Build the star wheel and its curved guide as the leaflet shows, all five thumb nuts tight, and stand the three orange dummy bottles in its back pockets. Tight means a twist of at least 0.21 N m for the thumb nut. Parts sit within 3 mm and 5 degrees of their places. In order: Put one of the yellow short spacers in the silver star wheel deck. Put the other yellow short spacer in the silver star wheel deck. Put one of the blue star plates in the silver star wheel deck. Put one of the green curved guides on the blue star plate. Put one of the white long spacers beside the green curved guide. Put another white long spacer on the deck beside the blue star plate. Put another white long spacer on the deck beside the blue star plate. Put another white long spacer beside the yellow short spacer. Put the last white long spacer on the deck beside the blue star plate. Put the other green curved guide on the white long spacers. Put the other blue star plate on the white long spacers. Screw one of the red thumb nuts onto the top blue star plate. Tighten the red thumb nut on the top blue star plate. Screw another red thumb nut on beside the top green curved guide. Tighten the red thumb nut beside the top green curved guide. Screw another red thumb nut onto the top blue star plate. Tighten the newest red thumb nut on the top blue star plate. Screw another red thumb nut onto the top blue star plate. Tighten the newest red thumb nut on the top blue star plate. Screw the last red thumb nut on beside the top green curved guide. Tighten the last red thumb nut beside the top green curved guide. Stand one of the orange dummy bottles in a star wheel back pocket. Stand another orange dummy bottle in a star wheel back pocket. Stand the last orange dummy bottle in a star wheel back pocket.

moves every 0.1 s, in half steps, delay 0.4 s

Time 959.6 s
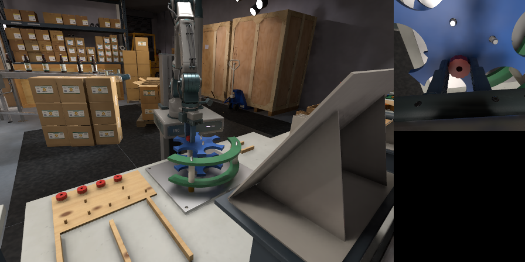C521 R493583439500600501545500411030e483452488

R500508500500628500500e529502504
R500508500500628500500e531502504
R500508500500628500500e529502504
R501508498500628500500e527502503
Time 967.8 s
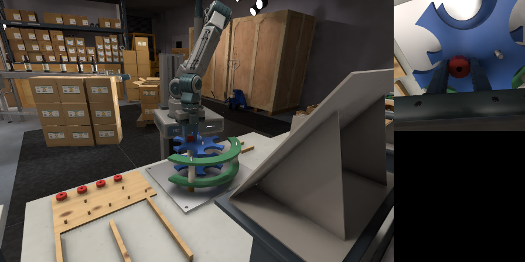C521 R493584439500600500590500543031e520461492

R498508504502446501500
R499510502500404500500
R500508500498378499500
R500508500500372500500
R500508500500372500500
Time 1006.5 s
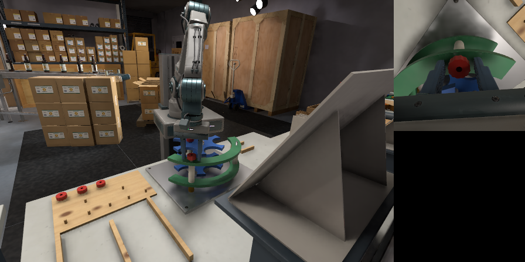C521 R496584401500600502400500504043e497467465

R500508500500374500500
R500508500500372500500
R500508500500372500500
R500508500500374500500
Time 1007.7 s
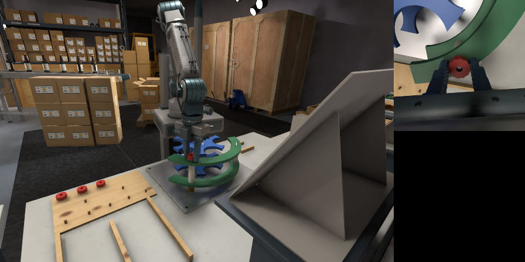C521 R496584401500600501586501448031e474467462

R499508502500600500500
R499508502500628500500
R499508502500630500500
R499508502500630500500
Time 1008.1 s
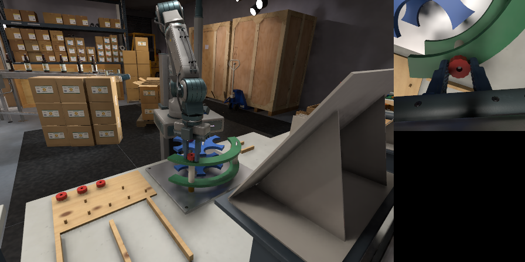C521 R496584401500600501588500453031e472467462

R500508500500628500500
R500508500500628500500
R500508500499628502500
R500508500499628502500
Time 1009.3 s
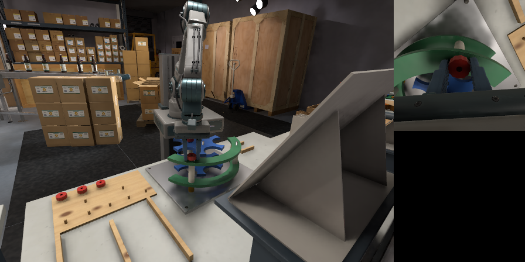C521 R496584401501600501400501501031e496466465

R500508500500564500500
R499508502502564501500
R499508502502564501500
R499508502502562501500
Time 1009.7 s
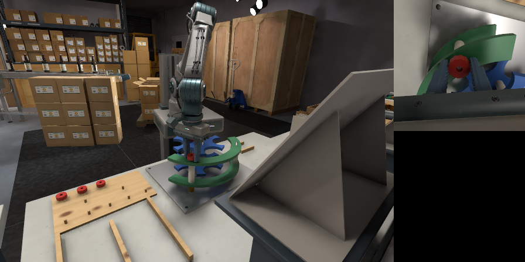C521 R496584401501600501423500564031e503468466

R499508502502562501500
R499508502502564501500
R499508502502564501500
R499508502502564501500
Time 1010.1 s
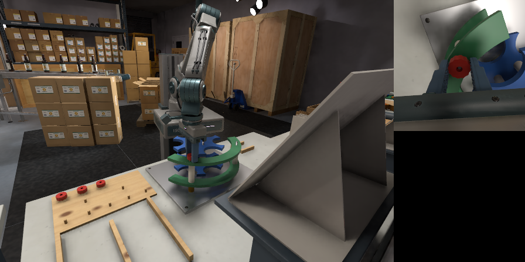C521 R496584401501600501458499591031e507469466

R499508502502564501500
R499508502502564501500
R499508502502560501500
R499508502502548501500
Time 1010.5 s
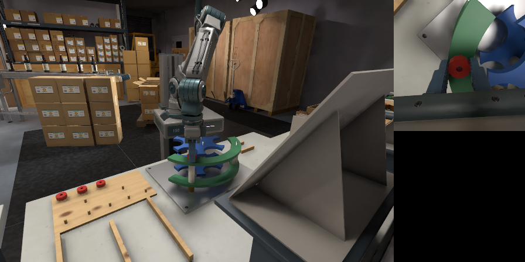C521 R496584401501600501501499600031e511471467

R500502500500486500500
R500502500
hold
hold
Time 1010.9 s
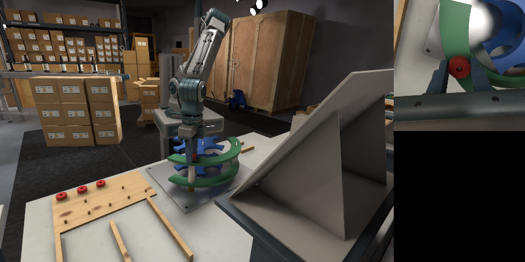C521 R495584400501600501542499591031e516473467

hold
R500502500500526500500
R500502500500548500500
R502502501500540500500
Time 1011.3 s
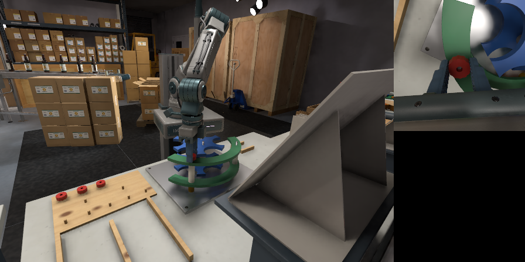C521 R495584400500600501533499594030e515472467

hold
hold
hold
R500504500500526500500
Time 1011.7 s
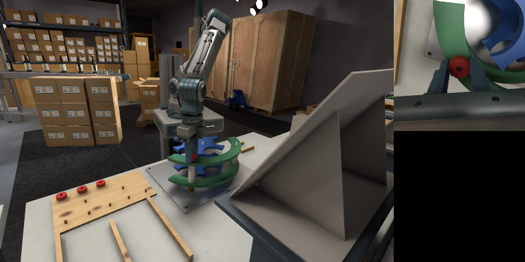C521 R495584400501600501551499586029e517473467

R500504500500546500500
R500504500500538500500
hold
hold
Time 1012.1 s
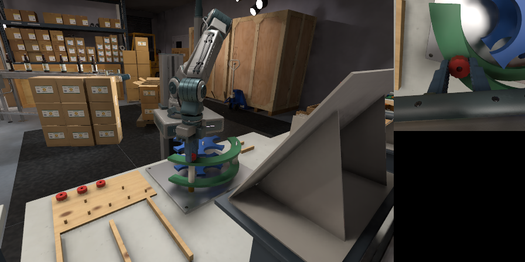C521 R495584400501600501554499584029e517473467

hold
R500502500500500500500
hold
hold
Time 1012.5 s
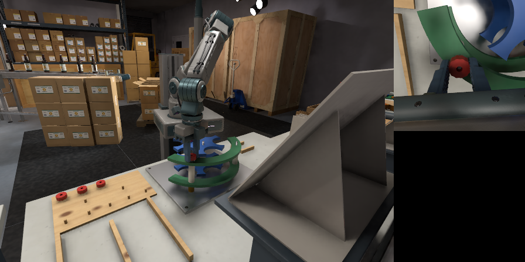C521 R495584400501600501570499572029e519475467

hold
R500502500500500500515
hold
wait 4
R499490502500502500500
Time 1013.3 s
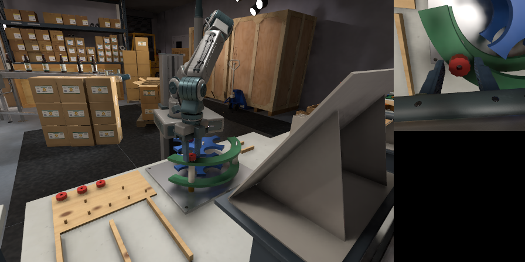C521 R495583400501600501570499572044e519474467

R497472501500500500508
R481466503498488499500
R459478504500470500500
R424498505500450500500
R398516505499436502500
R380528508499426502500
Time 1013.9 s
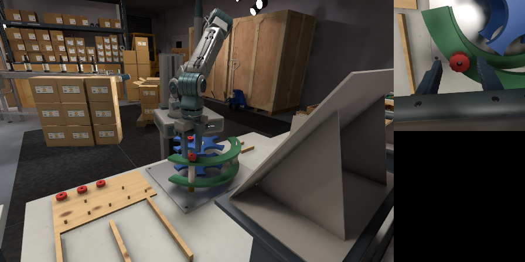C521 R495579401501600501569499572052e519473469

R375536508499420502500
R373540507500418500500
R373542507500418500500
R372544509500418500500
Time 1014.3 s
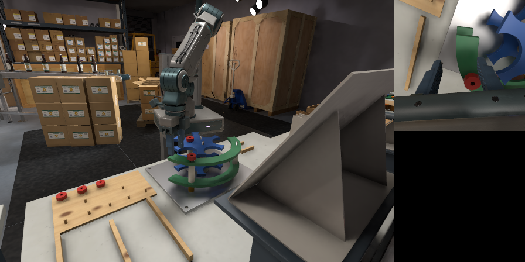C521 R479578402500600500539500592052e509469468

R372544509499418502500
R373546507499418502500
R375550508500418500500
R380560508500416500500
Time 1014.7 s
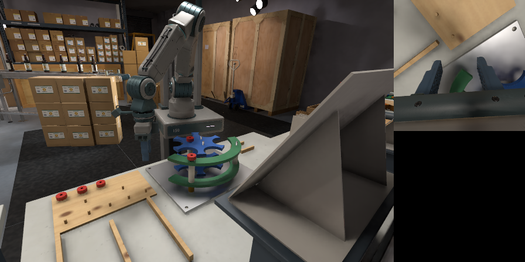C521 R454584403500600500483500599052e491469461

R388570507500418500500
R413578507500428500500
R438578504500438500500
R467566501500456500500
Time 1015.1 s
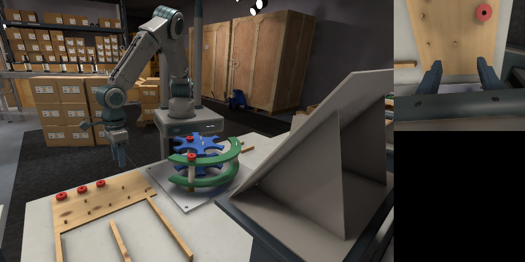C521 R428593405501600500432500574052e471473456

R487548501499472502500
hold
R500512500497496501500
R500508500
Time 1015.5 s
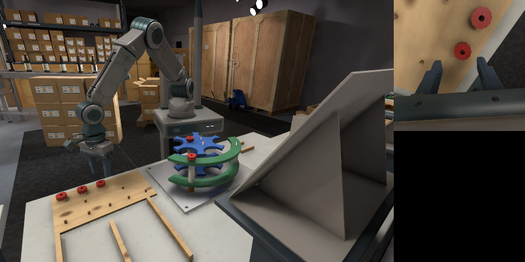C521 R412606406501600501406501533052e452483452

R500508500500500500500
hold
hold
R501522498
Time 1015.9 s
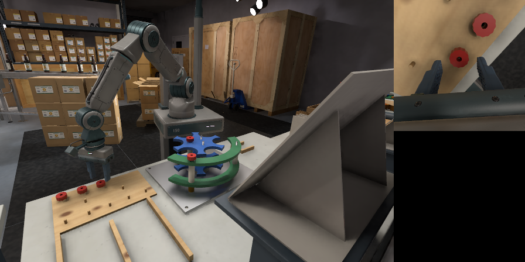C521 R411610407501600500403501525052e449486451

R500534496503498499500
R500542496
R499538497
R499528502
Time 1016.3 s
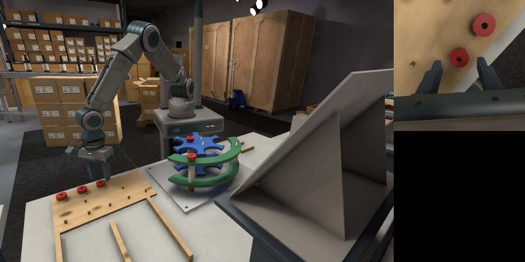C521 R411610406501600500403501525052e449486451

R500516500
hold
R500508500500500500460
R500508500500500500460
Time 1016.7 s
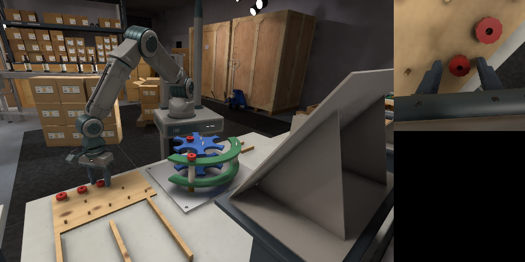C521 R411616406501600501403501524052e447490448

R500508500500500500465
hold
hold
hold
